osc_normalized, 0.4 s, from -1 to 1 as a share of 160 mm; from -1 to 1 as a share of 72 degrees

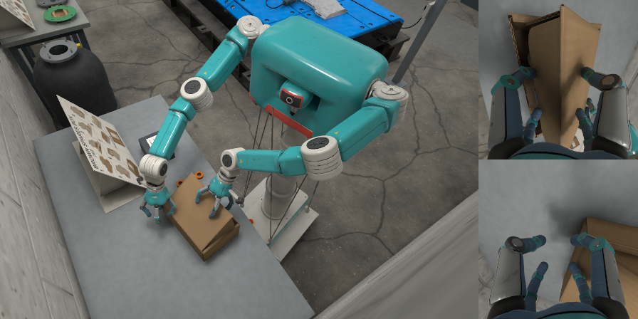R 658 -140 941, 24 17 -95, -73 68 -6, 53, tips 0 -33 123, 33 0 123, 0 33 123, -33 0 123. L 518 -11 978, 46 -5 -89, 71 62 33, 87, tips 0 51 123, 49 0 123, 0 -50 123, -51 0 123. Base. Camera 874 370 1953, -47 -37 -80, -66 75 5

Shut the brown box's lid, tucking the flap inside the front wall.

[0.000, 0.000, 0.000, 0.000, 0.000, 0.000, 0.16, 0.000, 0.000, 0.000, 0.000, 0.000, 0.000, 0.000, 0.000, 0.000, 0.000, 0.000, 0.000, -0.057, 0.010, -0.059, 0.001, 0.016, -0.003, -0.52, 0.000, 0.040, -0.001, 0.044, 0.000, -0.001, 0.000, -0.035, -0.001, -0.030, 0.000, 0.004, 0.000, 0.000, 0.000]
